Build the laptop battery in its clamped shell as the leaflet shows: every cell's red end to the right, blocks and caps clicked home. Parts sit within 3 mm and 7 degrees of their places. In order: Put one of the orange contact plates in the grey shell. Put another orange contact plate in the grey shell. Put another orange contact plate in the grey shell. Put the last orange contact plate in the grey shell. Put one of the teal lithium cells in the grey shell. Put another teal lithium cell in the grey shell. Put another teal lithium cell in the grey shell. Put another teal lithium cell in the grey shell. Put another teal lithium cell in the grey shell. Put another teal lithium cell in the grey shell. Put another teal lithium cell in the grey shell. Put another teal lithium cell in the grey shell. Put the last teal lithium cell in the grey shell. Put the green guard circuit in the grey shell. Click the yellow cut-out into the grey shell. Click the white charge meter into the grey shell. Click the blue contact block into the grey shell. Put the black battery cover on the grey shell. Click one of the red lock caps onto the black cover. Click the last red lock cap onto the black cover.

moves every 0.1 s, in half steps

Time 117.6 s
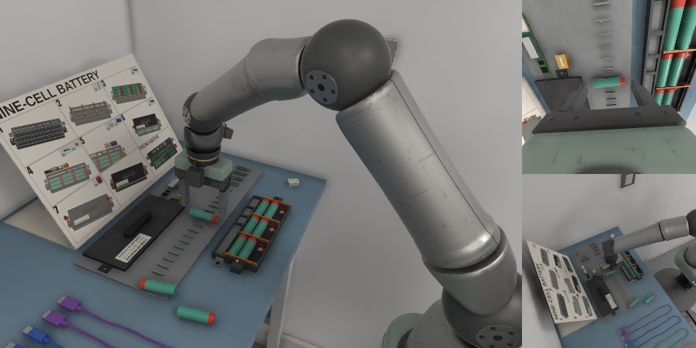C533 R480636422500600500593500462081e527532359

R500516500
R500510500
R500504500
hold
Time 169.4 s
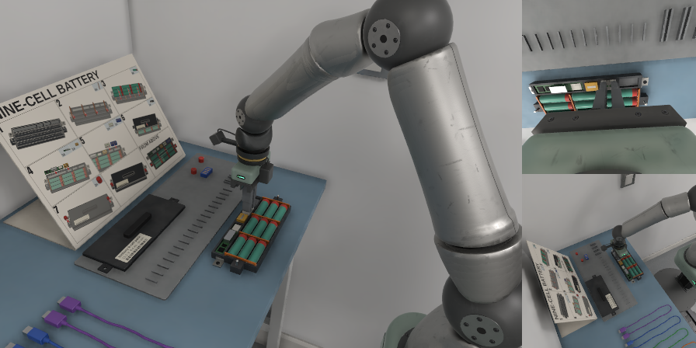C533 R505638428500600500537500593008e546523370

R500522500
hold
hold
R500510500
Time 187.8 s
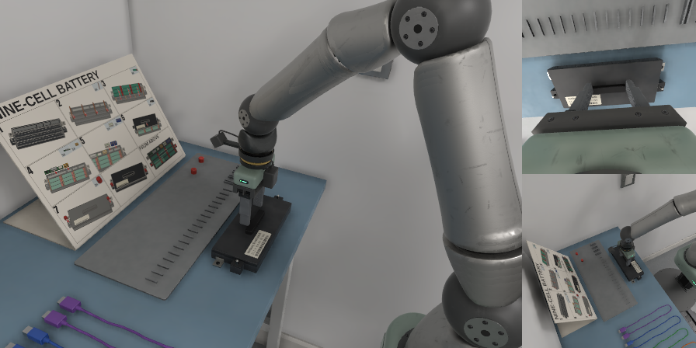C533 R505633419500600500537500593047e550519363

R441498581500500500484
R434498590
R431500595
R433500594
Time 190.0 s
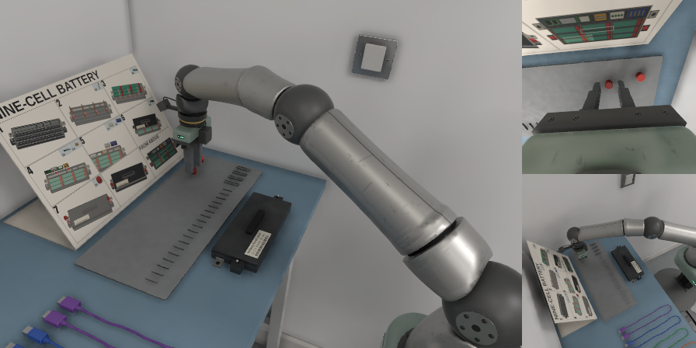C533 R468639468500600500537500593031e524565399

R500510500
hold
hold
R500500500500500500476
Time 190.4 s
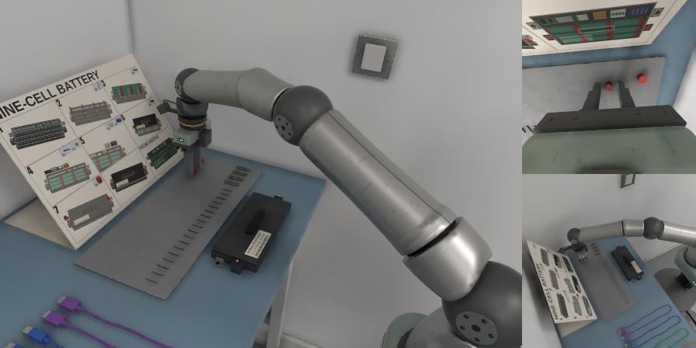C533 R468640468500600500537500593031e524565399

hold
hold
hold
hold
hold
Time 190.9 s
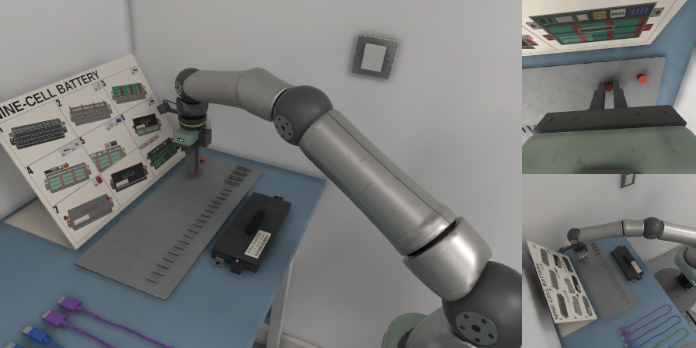C533 R468640468500600500537500593014e524565399

R500486500
R502476498
R511476494
R526486486
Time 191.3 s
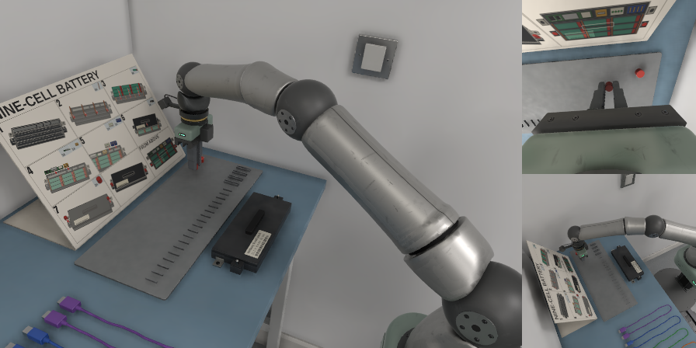C533 R470636467500600500537500593014e525563398

R555490472
R581492458
R596492450
R601494445
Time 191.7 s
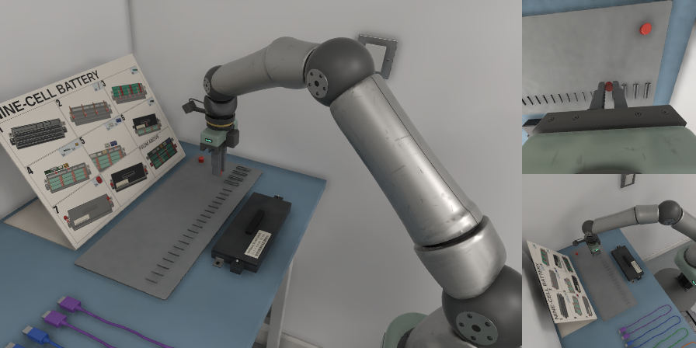C533 R488635458499600500537500593014e533544390

R605494445e550424451
R605494445
R603494443
R600494448
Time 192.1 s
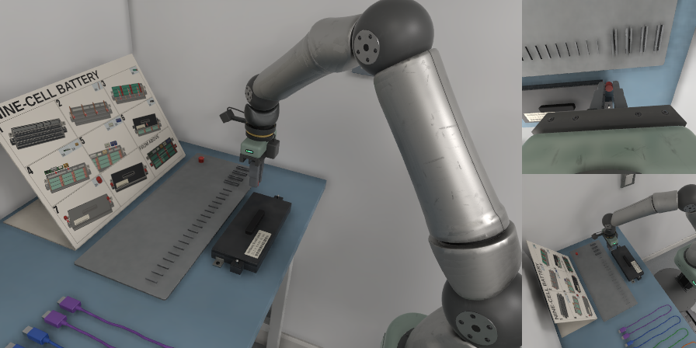C533 R511633446499600501537500593014e546528379

R583496458
R560498469
R532504483
R511506494
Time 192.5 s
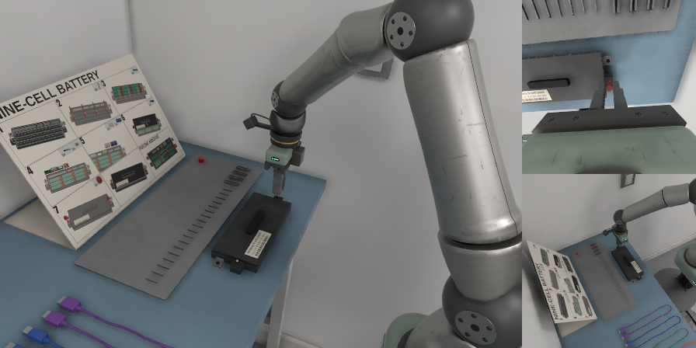C533 R522633440500600500537500593014e553521374

hold
hold
R500500500
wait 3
R500502500
R500504500
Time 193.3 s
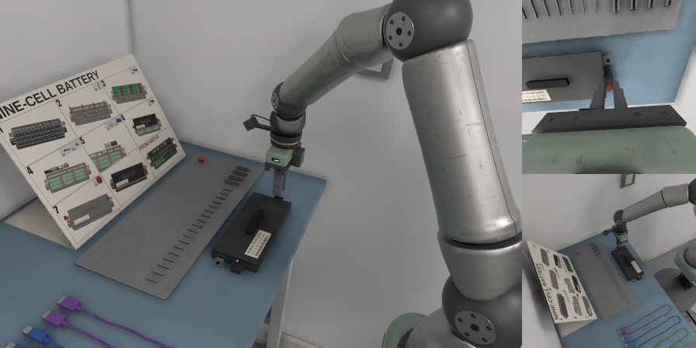C533 R522634440500600500537500593014e553522374

R500508500
R500510500
R500510500
R500510500
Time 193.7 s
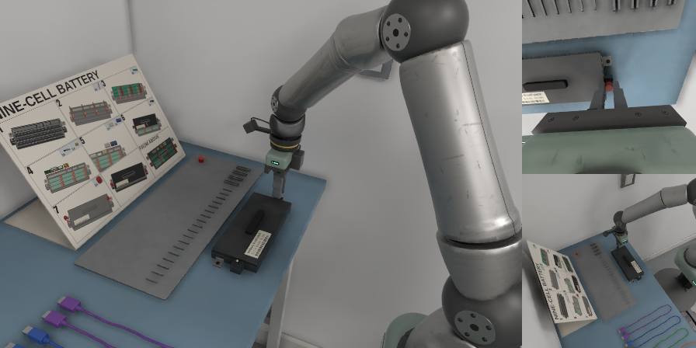C533 R522636440500600500537500593014e553522375

hold
hold
hold
R500504500
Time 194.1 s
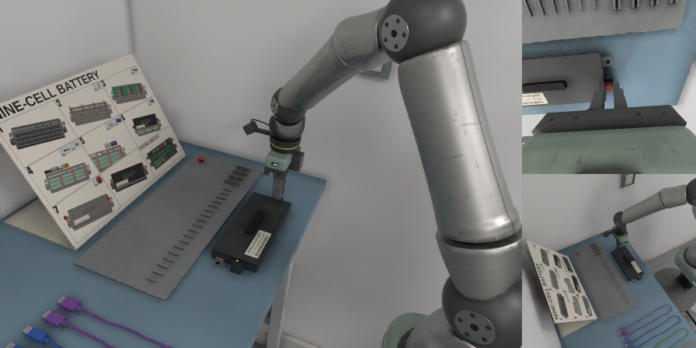C533 R522637440500600500537500593014e552523376

R500510500
R500512500
R500516500
R502516500
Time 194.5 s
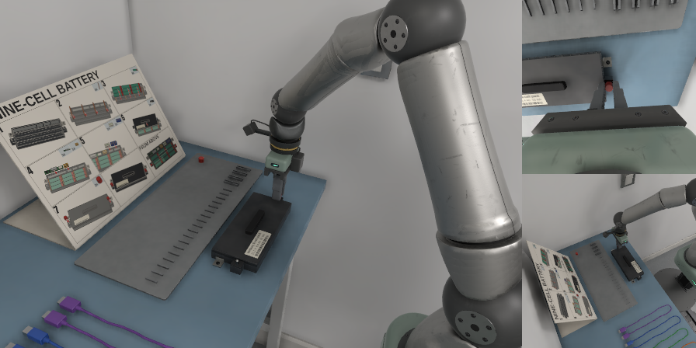C533 R522637441500600500537500593014e552523376

hold
R502506500
R502498500
R502496500
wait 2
R500500500
hold
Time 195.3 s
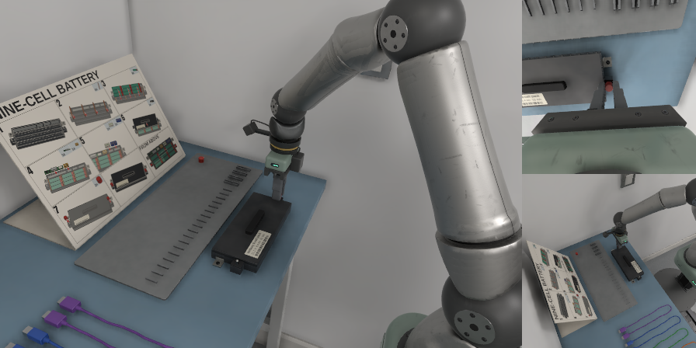C533 R522637441500600500537500593014e552523376

hold
hold
R500500500500500500510
R500500500500500500506
hold
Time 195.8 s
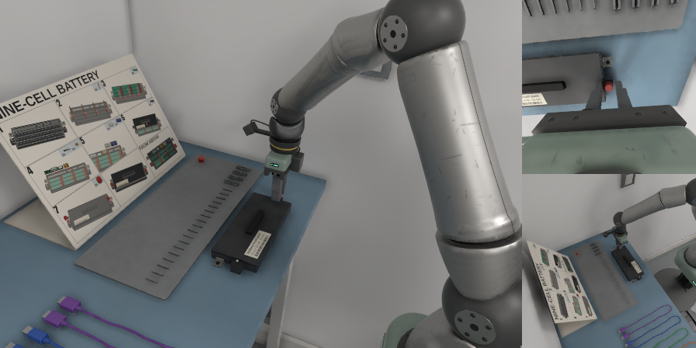C533 R522637441500600500537500593024e552523376

hold
hold
hold
R500486500
R498476502500500500511
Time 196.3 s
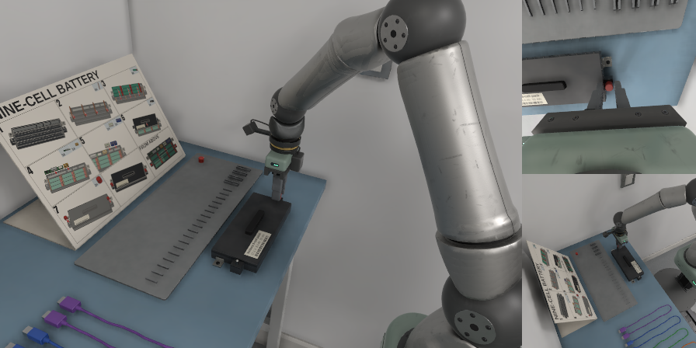C533 R522636441500600500537500593020e553522375

R486482512502504502500
R469494527503510504500
R444500548503518506500
R421500568503524508500
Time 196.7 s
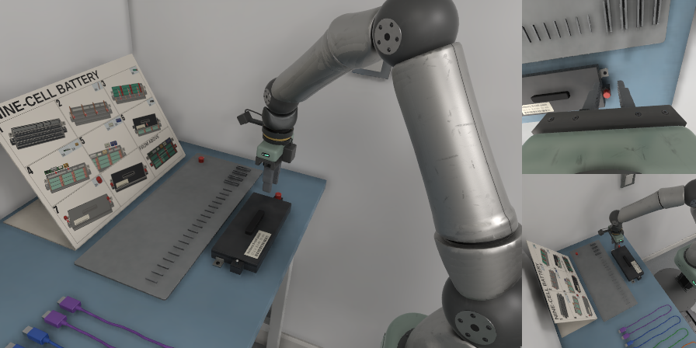C533 R515633447497600502544500590031e550525378

R408502576505526509500
R406502578508528511500
R405500582508528511500
R405500582507528509500
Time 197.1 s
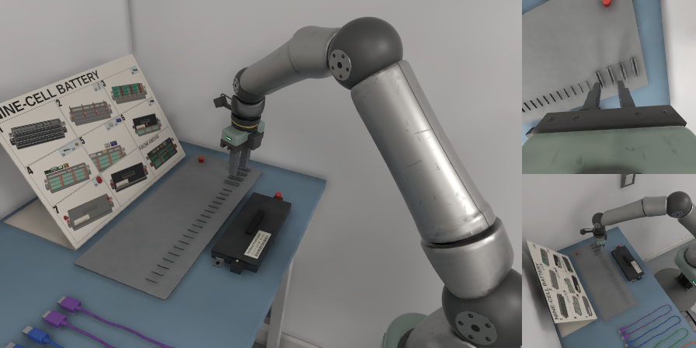C533 R494634464491599507562500579031e539537387

R406500580509528509500
R410502577509526509500
R426502565507522507500
R446502548507518505500
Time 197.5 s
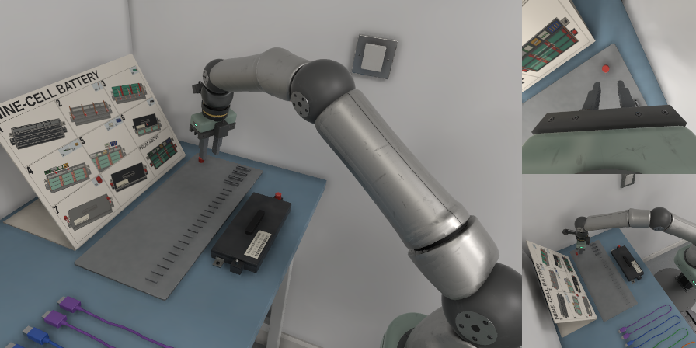C533 R476634480488598514576500565031e529555396

R469502527
R488506512
R499504504500502502500
hold
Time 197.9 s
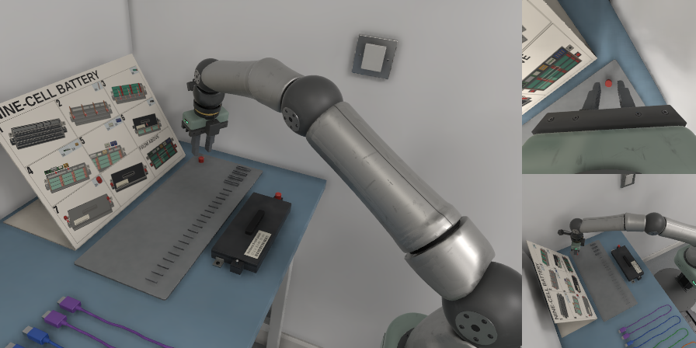C533 R471635483488598516579500562031e527561399

hold
hold
hold
R498508500
R498516500
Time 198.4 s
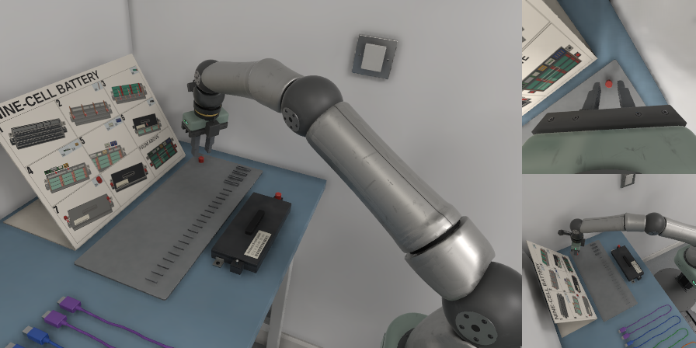C533 R471636483487598516579500561031e527561399

R498522502
R498520502
R498516500
R498508500
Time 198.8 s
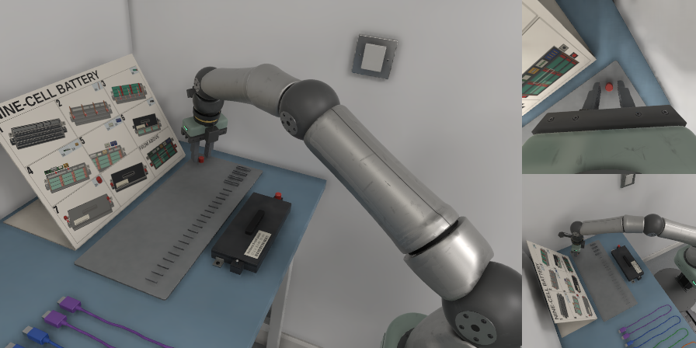C533 R471640483487598516579500561031e526563400

R500504500
hold
R500500500
R500500500502498500476
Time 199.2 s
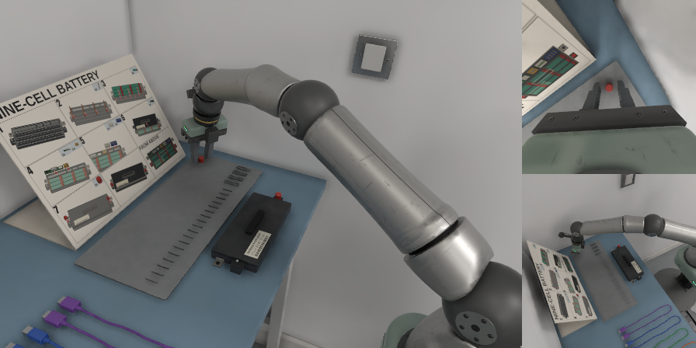C533 R471640484487598516579500562031e526563400

hold
R500500500500500500500
hold
hold
hold
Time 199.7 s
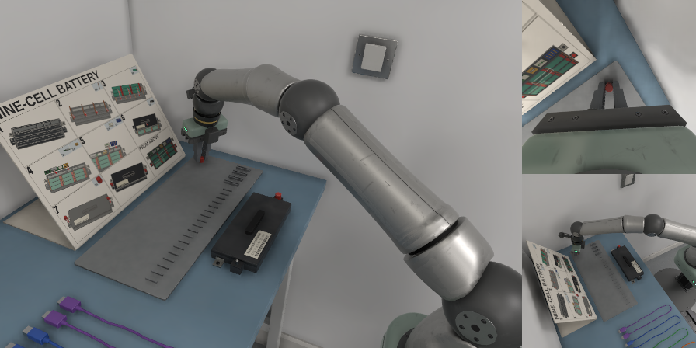C533 R471640484487598517579500562014e526563399

R500486500
R500474498
R501476494
R504488485500498500500
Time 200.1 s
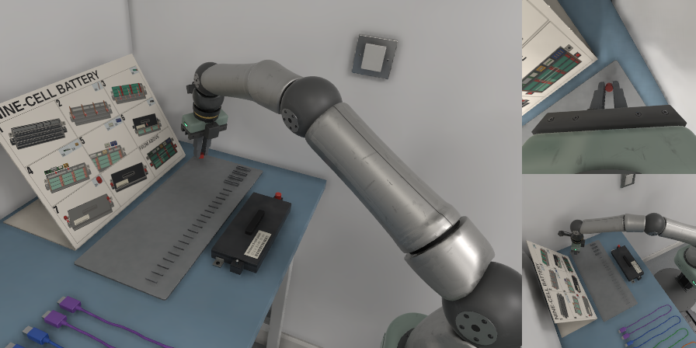C533 R471636483487598517579500562014e527561399

R509494466500494500500
R516496443500492500500
R523496418500488500500
R528496399500484500500
